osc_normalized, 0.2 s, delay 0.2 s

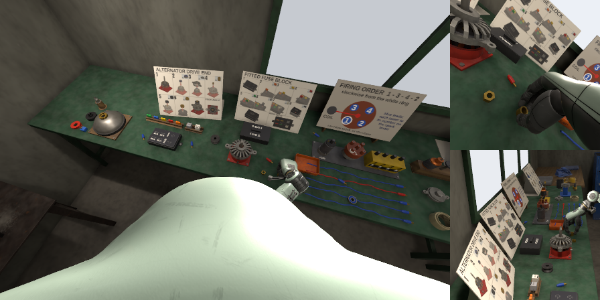R 452 -312 25, 3 -1 -100, 95 -30 3, 14, tips 20 38 148, 31 71 150, 8 73 149, -13 52 67. Camera 96 -1 918, 50 -1 -87, -2 -100 0

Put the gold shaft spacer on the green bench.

[0.001, 0.002, 0.002, 0.000, 0.000, 0.000, 0.71, 0.000, -0.008, 0.002, 0.000, 0.000, 0.000, 0.000, 0.007, 0.001, 0.000, 0.000, 0.000]
